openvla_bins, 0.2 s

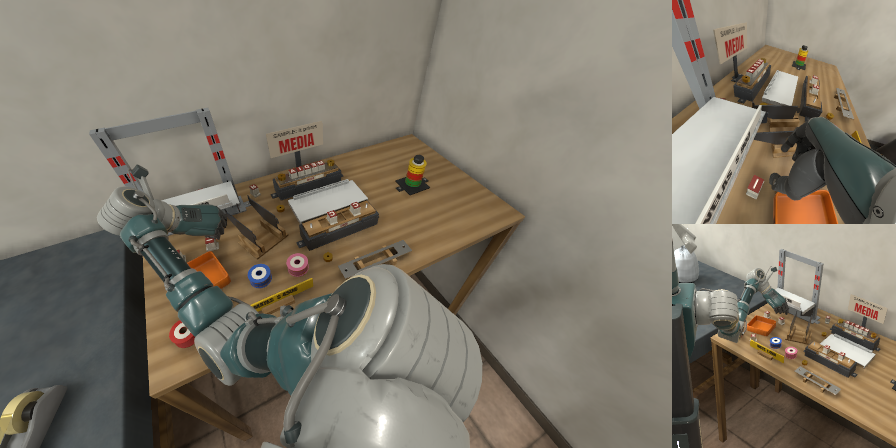R -326 9 732, -14 37 92, 94 -25 24, 22, tips 15 21 124, 15 73 126, 7 43 74, -10 40 66, -21 39 60. Base. Head -72 47. Camera 1446, 0 -69 -73

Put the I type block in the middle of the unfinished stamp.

114 144 140 128 128 128 57 128 128 128 128 128 128 128 128 128 128 128 128 128 128 128 128 128 128 128 128
